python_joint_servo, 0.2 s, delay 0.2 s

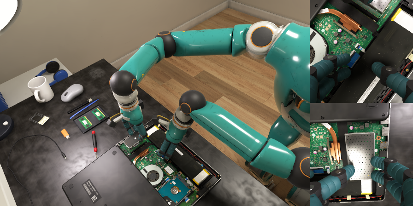R joints 81 77 -34 92 -96 103 -58, 547 -367 68, 0 -1 -100, 1 -100 1, 22, tips 0 -18 146, 12 21 147, -12 21 147. L joints 110 -2 -56 63 -130 85 -66, 502 -273 37, 28 -27 -92, -83 -55 -9, 30, tips 0 24 145, 12 -23 147, -12 -23 147. Torso joints 321. Camera 763 113 736, -38 -59 -71, -77 63 -11
right.servo_j([1.409, 1.341, -0.594, 1.608, -1.676, 1.796, -1.014])
right.gripper.move(0.022)
right.move_thumb(0.000, -0.018, 0.146)
right.move_index(0.012, 0.021, 0.147)
right.move_middle(-0.012, 0.021, 0.147)
left.servo_j([1.927, -0.038, -0.979, 1.097, -2.261, 1.475, -1.151])
left.gripper.move(0.030)
left.move_thumb(0.000, 0.024, 0.145)
left.move_index(0.012, -0.023, 0.147)
left.move_middle(-0.012, -0.023, 0.147)
torso.move(0.321)

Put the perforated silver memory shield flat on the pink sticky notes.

right.servo_j([1.395, 1.363, -0.585, 1.629, -1.679, 1.783, -0.980])
right.gripper.move(0.008)
right.move_thumb(0.000, 0.013, 0.129)
right.move_index(0.012, -0.006, 0.136)
right.move_middle(-0.012, -0.006, 0.136)
left.servo_j([1.930, -0.045, -0.989, 1.084, -2.264, 1.477, -1.150])
left.gripper.move(0.040)
left.move_thumb(0.000, 0.034, 0.147)
left.move_index(0.012, -0.025, 0.147)
left.move_middle(-0.012, -0.025, 0.147)
